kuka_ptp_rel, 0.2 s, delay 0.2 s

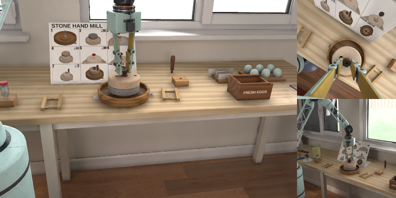R joints 48 26 117 0 38 108, 464 -477 138, 0 0 -100, 42 -91 0, 33. Torso joints 7. Base. Camera -761 -343 586, 88 -18 -43, -18 -98 4

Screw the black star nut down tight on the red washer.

PTP_REL {A1 0.02, A2 -0.05, A3 0.12, A4 0.08, A5 -0.24, A6 17.54}
GRIP(25.1)
